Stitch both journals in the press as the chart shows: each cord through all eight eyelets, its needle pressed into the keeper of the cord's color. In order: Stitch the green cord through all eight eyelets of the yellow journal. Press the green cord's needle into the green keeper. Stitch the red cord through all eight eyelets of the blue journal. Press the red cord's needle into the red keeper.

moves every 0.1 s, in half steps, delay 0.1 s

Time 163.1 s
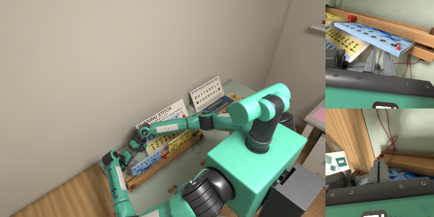C541 R432785457453579460563561547002e550726477 L440785449548579538439561450018e450751343

L488472486
R507498496503498503500 L479452473
R509498492504496505500 L479442460
R517496483 L505458448
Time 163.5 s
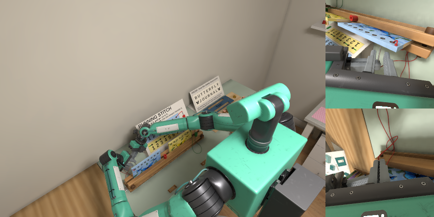C541 R432785457453579461562561549002e551726477 L437780446548579538439561450018e447749340

R525496473 L538486443
R529496470 L551516467
R529498470 L548538498
R524498476 L537544516499500498500
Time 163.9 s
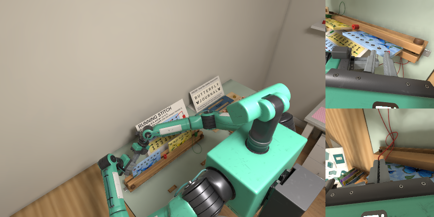C541 R436785452452579461561562550002e555727481 L442776436547579539439561450018e448749329

R518498482 L527540519
R512498487 L518524511
L512510505
R505498496 L506504500
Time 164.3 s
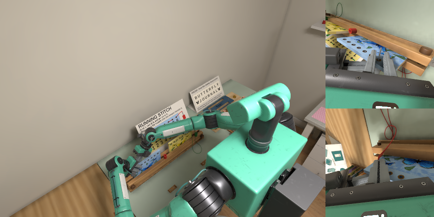C541 R440785448452579461561562550003e558729483 L448784439548579538439561450017e451752331

hold
L503498500
L503498500500500500483
R503496500
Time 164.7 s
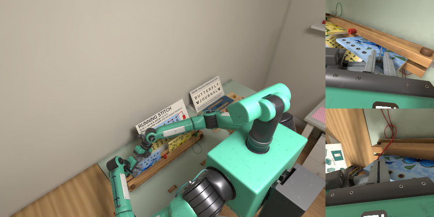C541 R440785447452579461561562550003e558729483 L448785440548579538439561450017e452752331

hold
hold
hold
hold
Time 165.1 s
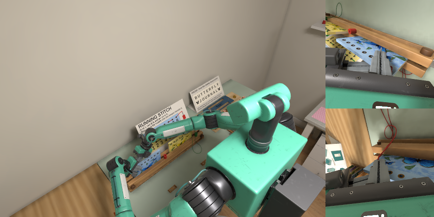C541 R440785447452579461561562550003e558729483 L448785440548579538439562450002e452752331

hold
hold
R502496499
hold
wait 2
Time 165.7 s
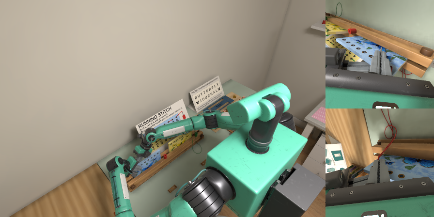C541 R440785447452579461561562550003e558729483 L448785440548579538439562450002e452752331

R502498499500500500515
hold
hold
hold
R508492503 L508498493
